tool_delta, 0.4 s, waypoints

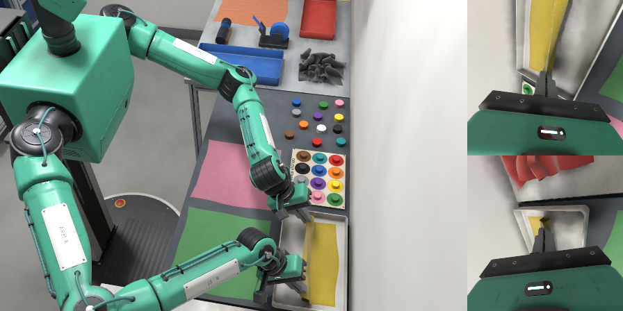R 164 1040 474, 57 82 -10, -80 58 15, 2. L 200 1038 681, 57 82 -11, -81 57 15, 2. Base. Camera 1092, 0 75 66, 100 0 0

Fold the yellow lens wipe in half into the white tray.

R501526504503500500498 L500525505504500500498 B500500500
